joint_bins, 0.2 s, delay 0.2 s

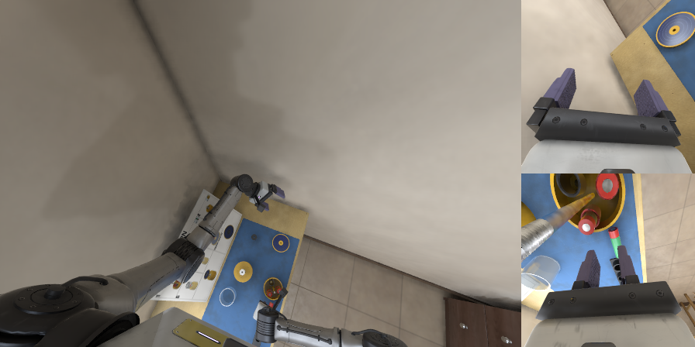R joints 13 23 -108 94 4 -71 -68, 51 -72 76, 5 -2 -100, -13 -99 1, 31. L joints 10 2 -11 74 58 -74 34, 460 51 209, 7 -80 -59, -56 46 -69, 94. Torso joints 689. Base. Camera 216 21 1013, 39 15 -91, 35 -94 0

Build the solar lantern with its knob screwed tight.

130 129 126 126 130 133 122 84 128 128 128 128 128 128 128 255 128 128 128 128
